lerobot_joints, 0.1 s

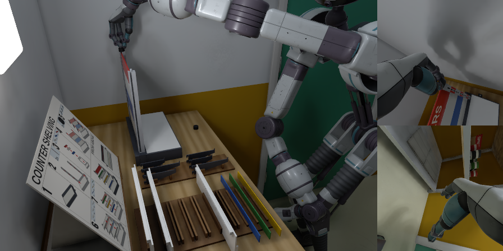R joints 50 0 -123 67 9 -109 109, 232 -1 363, -10 -67 -73, 98 -18 3, 119, tips 21 -14 152, 30 130 154, 6 130 154. L joints 134 -8 -95 38 95 -65 10, 922 -250 1259, 5 9 -99, -80 60 2, 0, tips 20 -55 151, 33 -63 154, 7 -62 150. Torso joints 453. Base. Camera 838 1021 1534, -13 -87 -48, -99 16 -3
{"right_j1.pos": 50.0, "right_j2.pos": -0.3, "right_j3.pos": -122.6, "right_j4.pos": 66.7, "right_j5.pos": 9.2, "right_j6.pos": -109.2, "right_j7.pos": 108.5, "right_grip.pos": 100, "right_thumb_x.pos": 21.3, "right_thumb_y.pos": -13.6, "right_thumb_z.pos": 151.9, "right_index_x.pos": 29.9, "right_index_y.pos": 129.7, "right_index_z.pos": 153.6, "right_middle_x.pos": 5.8, "right_middle_y.pos": 130.3, "right_middle_z.pos": 154.5, "left_j1.pos": 133.8, "left_j2.pos": -8.4, "left_j3.pos": -94.6, "left_j4.pos": 37.6, "left_j5.pos": 95.2, "left_j6.pos": -65.1, "left_j7.pos": 9.7, "left_grip.pos": 0, "left_thumb_x.pos": 20.4, "left_thumb_y.pos": -55.1, "left_thumb_z.pos": 151.0, "left_index_x.pos": 33.5, "left_index_y.pos": -62.7, "left_index_z.pos": 153.9, "left_middle_x.pos": 7.5, "left_middle_y.pos": -62.4, "left_middle_z.pos": 150.2, "t1.pos": 453.0, "forward.pos": 0.0, "left.pos": 0.0, "turn_left.pos": 0.0}

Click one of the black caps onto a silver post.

{"right_j1.pos": 50.2, "right_j2.pos": -0.2, "right_j3.pos": -122.6, "right_j4.pos": 67.0, "right_j5.pos": 9.2, "right_j6.pos": -109.4, "right_j7.pos": 108.5, "right_grip.pos": 100, "right_thumb_x.pos": 21.2, "right_thumb_y.pos": -13.5, "right_thumb_z.pos": 151.9, "right_index_x.pos": 30.0, "right_index_y.pos": 129.5, "right_index_z.pos": 153.6, "right_middle_x.pos": 5.7, "right_middle_y.pos": 130.2, "right_middle_z.pos": 154.5, "left_j1.pos": 134.0, "left_j2.pos": -8.6, "left_j3.pos": -93.7, "left_j4.pos": 36.8, "left_j5.pos": 95.2, "left_j6.pos": -65.9, "left_j7.pos": 9.1, "left_grip.pos": 19, "left_thumb_x.pos": 21.5, "left_thumb_y.pos": -35.4, "left_thumb_z.pos": 153.5, "left_index_x.pos": 35.5, "left_index_y.pos": -80.3, "left_index_z.pos": 155.8, "left_middle_x.pos": 9.5, "left_middle_y.pos": -81.0, "left_middle_z.pos": 154.6, "t1.pos": 452.5, "forward.pos": 0.0, "left.pos": -0.1, "turn_left.pos": 0.0}
